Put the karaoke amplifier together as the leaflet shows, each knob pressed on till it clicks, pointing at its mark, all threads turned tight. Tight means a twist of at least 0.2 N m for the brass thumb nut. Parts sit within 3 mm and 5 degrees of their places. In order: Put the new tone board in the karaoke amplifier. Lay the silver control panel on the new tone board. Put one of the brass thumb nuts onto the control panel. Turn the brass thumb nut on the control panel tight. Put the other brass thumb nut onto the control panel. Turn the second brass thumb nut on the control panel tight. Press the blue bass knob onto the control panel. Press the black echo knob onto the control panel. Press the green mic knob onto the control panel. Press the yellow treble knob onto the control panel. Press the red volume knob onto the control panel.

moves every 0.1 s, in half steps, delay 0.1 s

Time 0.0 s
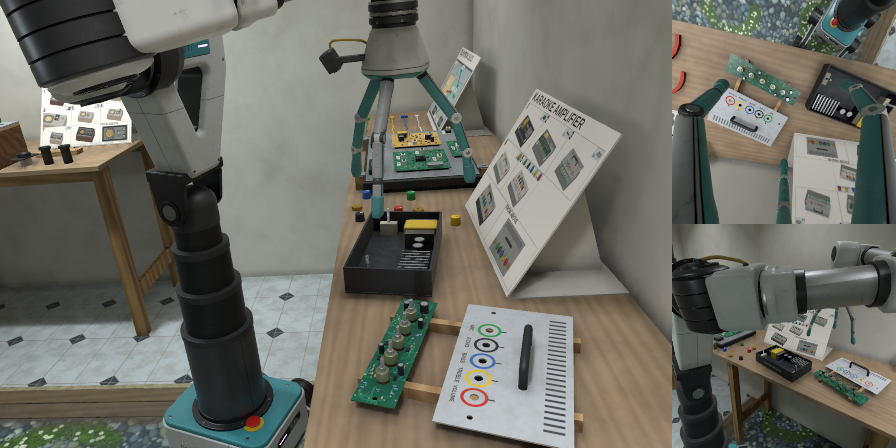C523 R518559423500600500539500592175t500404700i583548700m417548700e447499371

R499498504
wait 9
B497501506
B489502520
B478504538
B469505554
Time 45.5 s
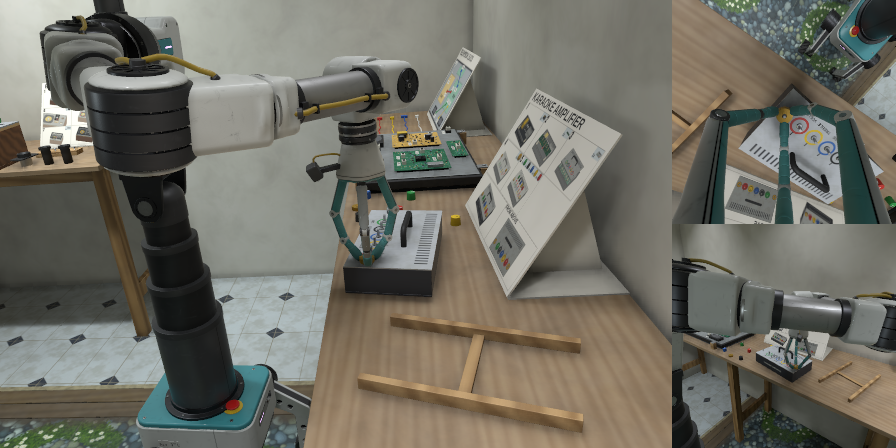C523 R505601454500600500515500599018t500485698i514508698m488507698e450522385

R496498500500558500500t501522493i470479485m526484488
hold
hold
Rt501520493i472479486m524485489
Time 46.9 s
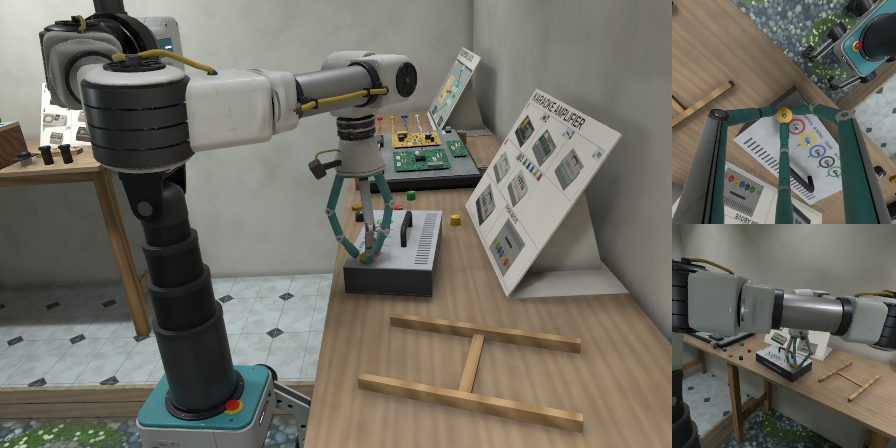C523 R505599454500600500476500597024t500482698i517510699m485510699e450521384

R499498502500344500500t500499500m499500500
R499498502500344500500t500498500i501500500m497501501e498494499
R499498502498344499500t500497501i502501501
R499498504498344499500m497501501
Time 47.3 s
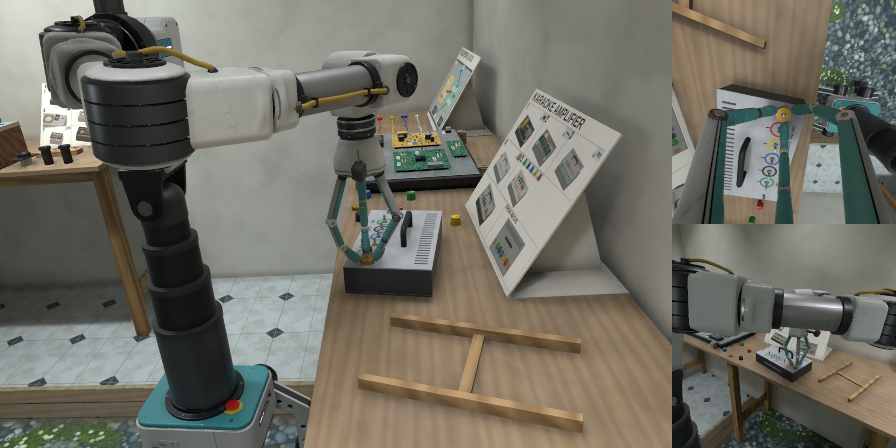C523 R505599454500600501410500543025t500481698i517510699m484510698e450520384

R497498503498346499500t500498501m498501501
R497498501500346500500i501500500e495494496
R497496501500344500500
R499496502500344500500
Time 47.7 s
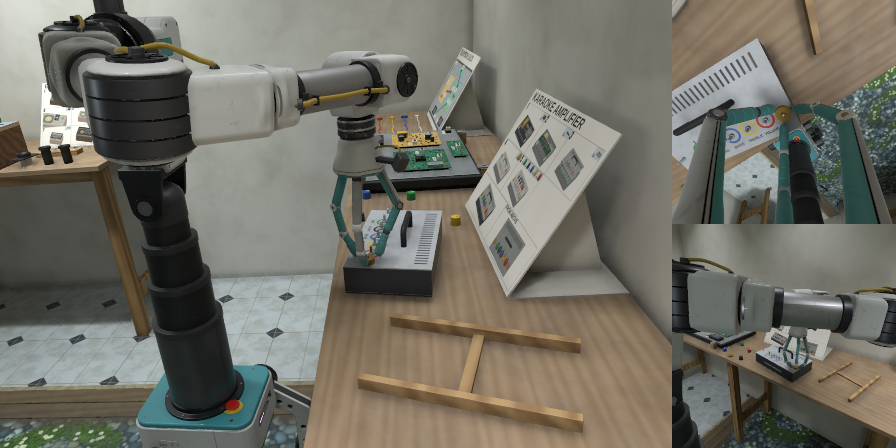C523 R505599454500600500410500457030t500478699i519511700m481511699e450519385

R499498504500344500500
R499498504500344500500e495496496
R497498501500344500500
R497498501500344500500
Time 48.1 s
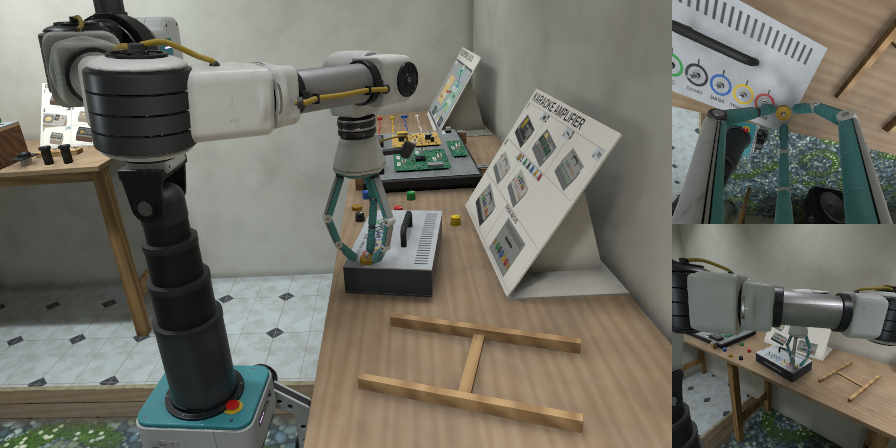C523 R505599454500600500476500403031t500478700i519511700m481511699e450518385

R499498502500346500500e497490497
R499498502500346500500
R499496502500346500500
R499498504500344500500
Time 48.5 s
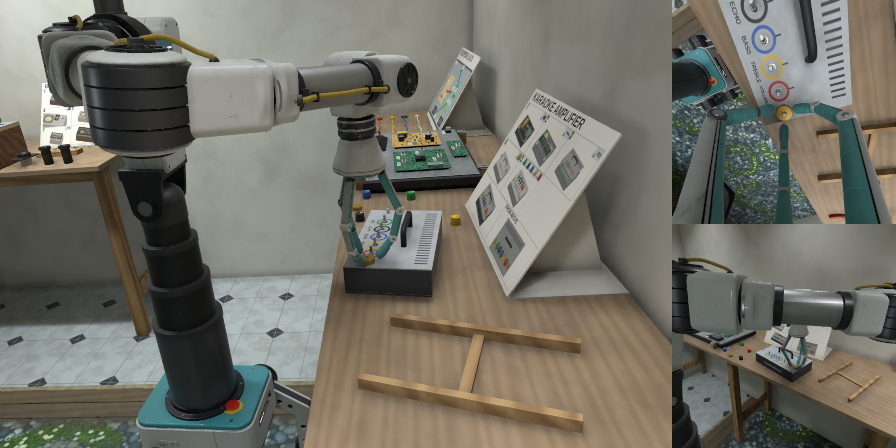C523 R505599454500600500560500420031t500478700i519511700m481511699e451517384

R497498501500344500500
R499500502500344500500
R499502502498344499500e498496499
R499502504498370499500
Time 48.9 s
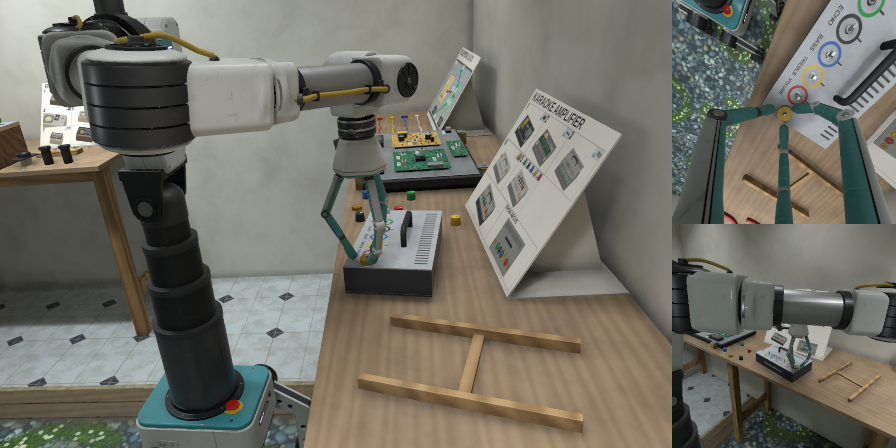C523 R505599454500600500600500496031t500478700i519511700m481511699e451517384

R499502504500418500500
R497500503
R497498501500490500500
hold
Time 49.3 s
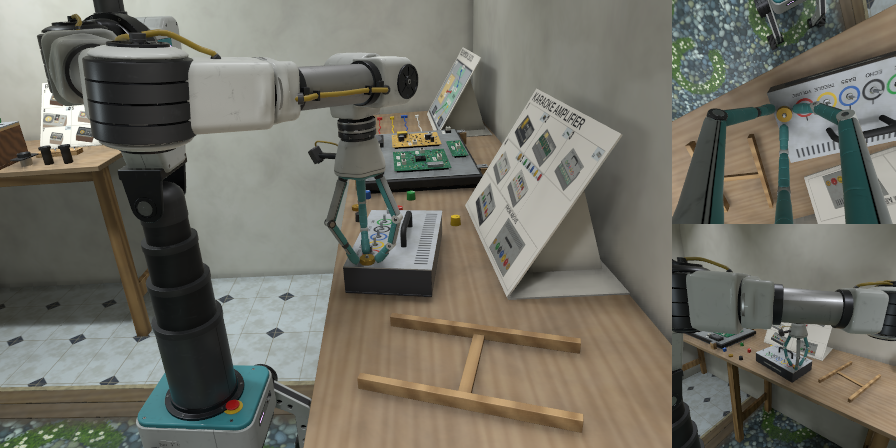C523 R505600454500600500586500551031t500478700i519511700m481511699e451516385

hold
R499500502t500503500i497499500m502499500
R499504502t500505500i495497500m504498500
Rt500505500m504498500
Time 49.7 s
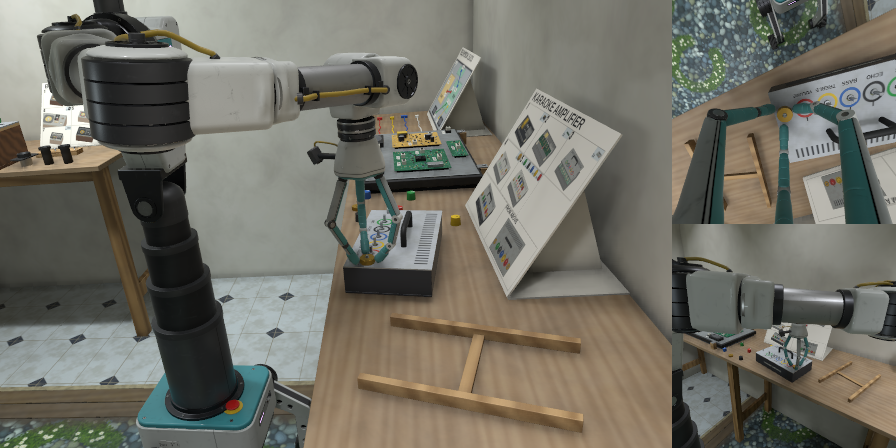C523 R505600454500600500585500552030t500479700i519511700m481511699e451516385

Rt500504498i494497498m506497498
Rt500509497i488493495m512493496
R497498501500508500500t500507498i490494497m510494497
R497498501500548500500t500509498i488493496m512493496
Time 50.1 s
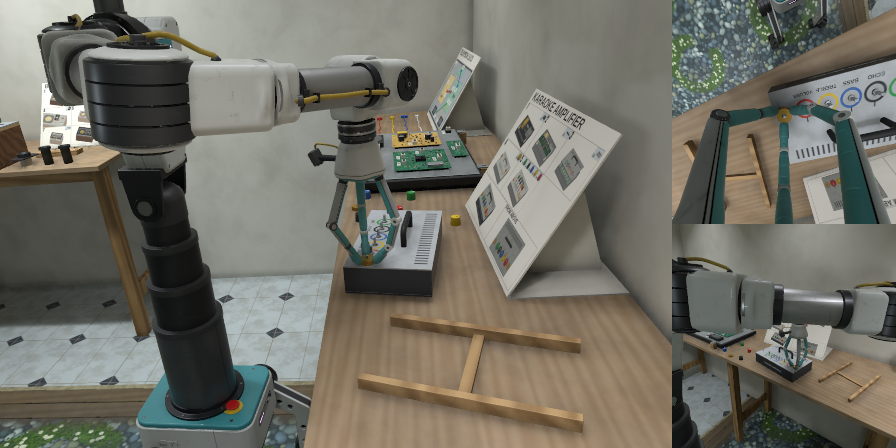C523 R505601454500600500586500552020t500484698i514508699m485509699e451517385

R497498501500596500500t500510497i486492495m513492495
R499498502500634500500i487493495e495502496
R499498502500650500500t500509497m512492495
R499498502500654500500i486493495m512491495
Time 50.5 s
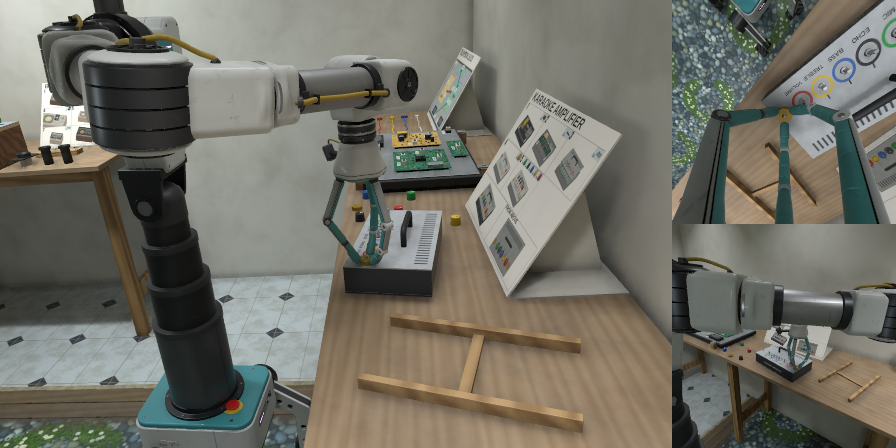C523 R505601454500600500600500502019t500484699i514508699m486509699e451517385

R497498501500656500500
R497498501500656500500e496502499
R497498501500656500500
R499498502500656500500
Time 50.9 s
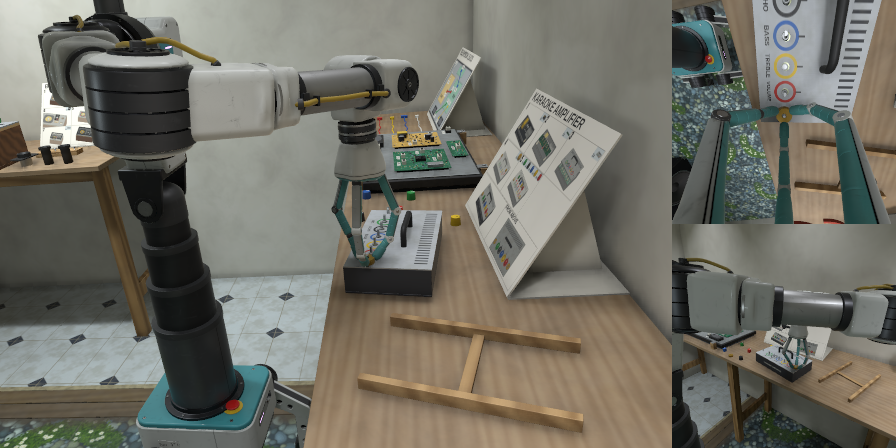C523 R505601454500600500565500424019t500484699i514508699m486508699e451518385

R497498501500656500500t500511496i485493494m513491495
R497498501498656499500
R497498501498656499500
R497498503498656499500t500514496i484492494m516490494e498504499
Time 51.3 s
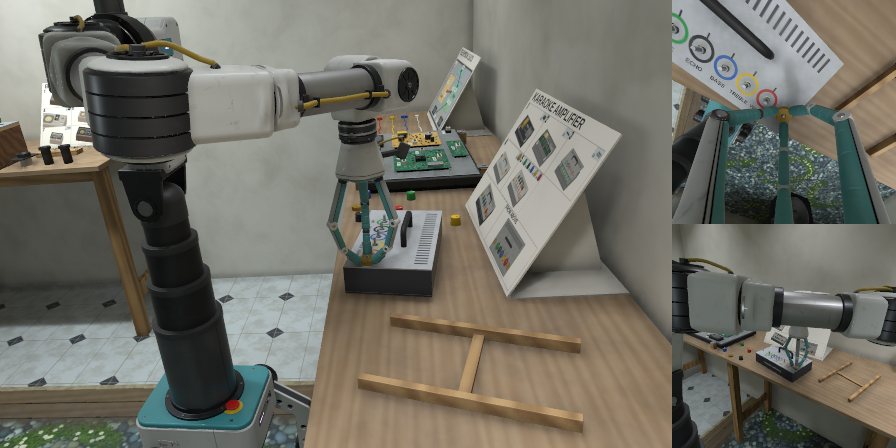C523 R505601454500600500482500402019t500484698i513507699m486508699e450519385

R497498501501656498500t500516495i481490493m519489493
R497498501501656498500i481490492m519488492
R497498501500654500500
R499498504500654500500t500514495i483491493m518489492e498504499
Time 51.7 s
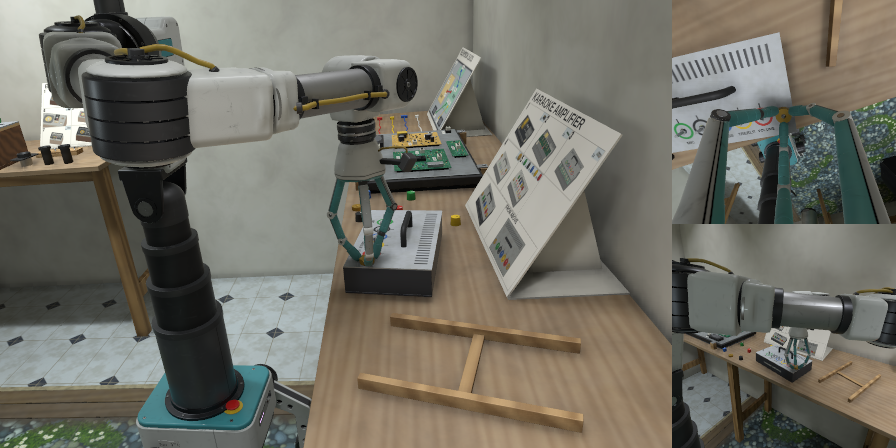C523 R505601454500600500412501452019t500484698i513507698m486508699e450520384

R499498504500654500500
R499496502500656500500
R499498502500656500500t500515495i482489493m520488492
R499498502500656500500t500516495i481488492m521487491e498502499
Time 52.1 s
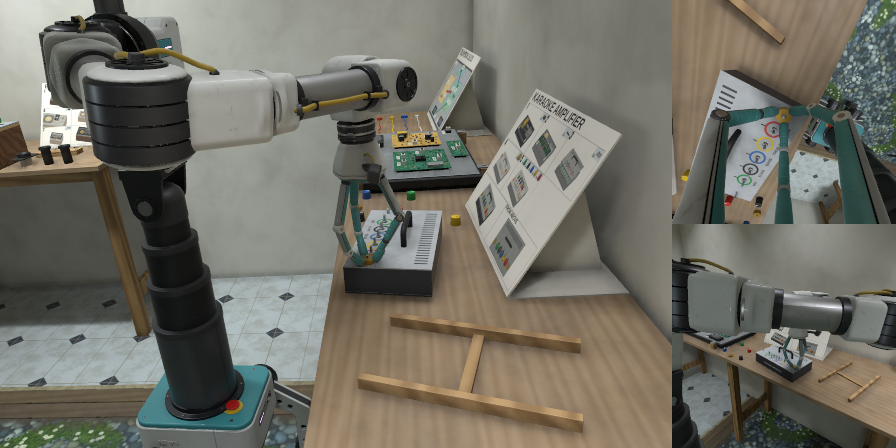C523 R505601454500600500407500538019t500484698i513508698m486508699e450521384

R499498504500656500500
R499496504500656500500
R497498503500656500500t500515495i481489492m520487491
R497498501500656500500
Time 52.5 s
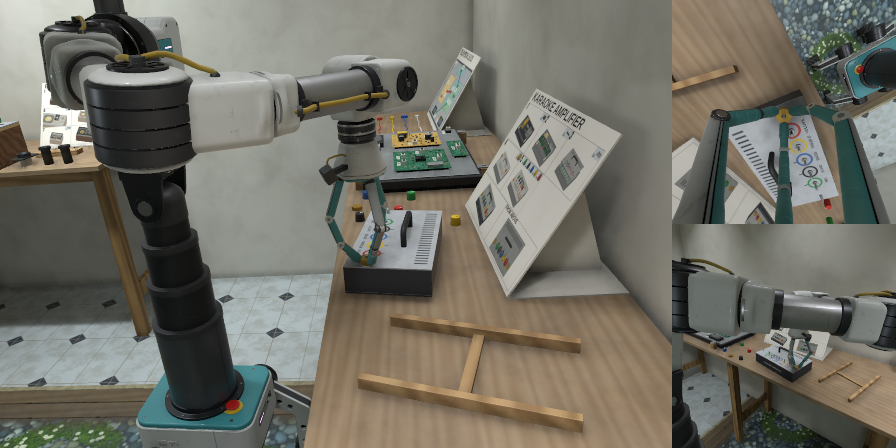C523 R505601454500600500471500596018t500484698i513507699m486508699e450521385

R497498501500648500500
R497498501500606500500
R499498502500558500500
hold
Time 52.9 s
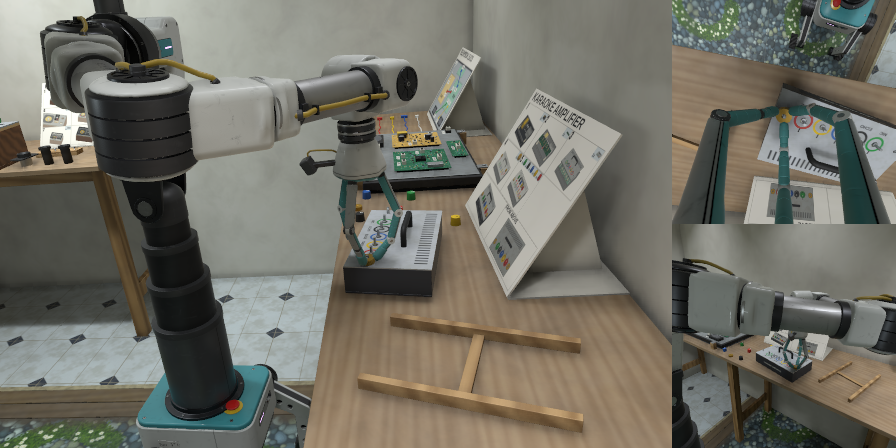C523 R505600454500600500544500590018t500485698i513507699m486508699e450523385

hold
hold
hold
R497494501t500507498i490494497m510493496
R497490501500492500500t500501500i500500501m500500501e495490496
